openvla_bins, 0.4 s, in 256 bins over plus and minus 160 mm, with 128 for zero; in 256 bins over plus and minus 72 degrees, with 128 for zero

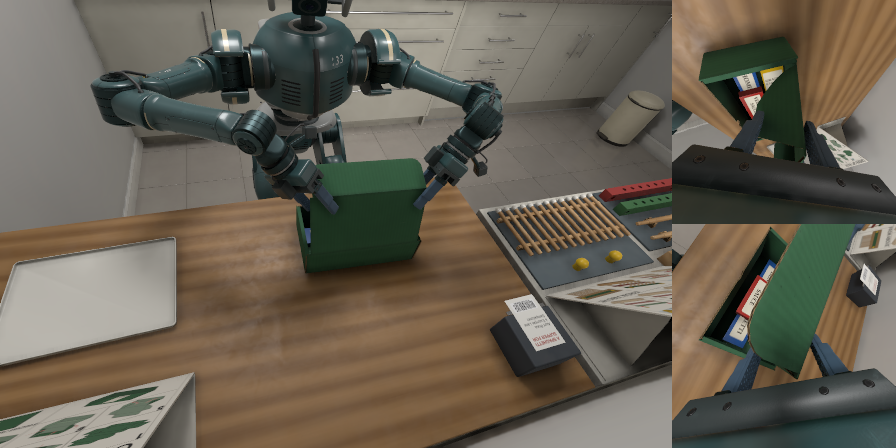R -35 -39 703, 51 58 64, 72 11 -68, 68. L 189 -61 759, -57 73 38, -1 46 -89, 55. Base. Camera 712, 10 -63 -77

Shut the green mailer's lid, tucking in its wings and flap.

128 128 129 127 128 128 157 128 128 129 127 128 127 125 128 128 128
